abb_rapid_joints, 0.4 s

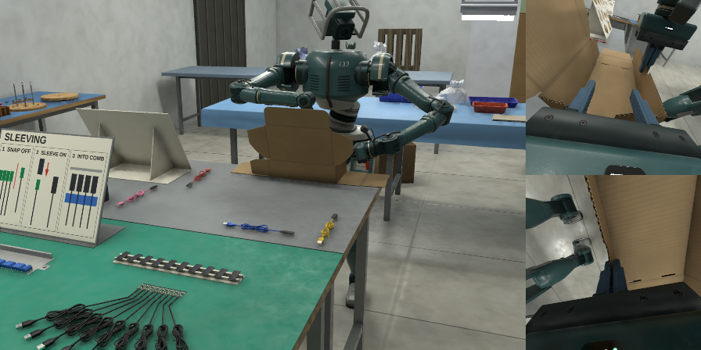R joints 80 22 -92 109 -101 88 -3, 371 -27 873, 0 0 -100, 100 2 0, 2. L joints 49 54 -70 91 -32 51 -97, 456 118 889, 4 -96 -27, -100 -3 -3, 62. Torso joints 374. Base. Camera 2350 580 1436, -88 -36 -31, -37 93 -2
T_ROB_R: MoveAbsJ [79.7,21.8,-91.6,109.1,-100.5,87.8,-3.3], vmax, fine, tool0;
T_ROB_R: g_MoveTo 2.5;
T_ROB_L: MoveAbsJ [48.8,54.4,-70.2,90.8,-32.0,50.6,-97.4], vmax, fine, tool0;
T_ROB_L: g_MoveTo 62.3;
Set_torso [373.7];
Set_base [0.0,0.0,0.0];

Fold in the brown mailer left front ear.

T_ROB_R: MoveAbsJ [79.8,21.5,-91.7,108.6,-100.3,88.2,-3.2], vmax, fine, tool0;
T_ROB_R: g_MoveTo 0.0;
T_ROB_L: MoveAbsJ [46.3,54.1,-70.4,90.7,-31.9,50.0,-99.2], vmax, fine, tool0;
Set_torso [372.9];
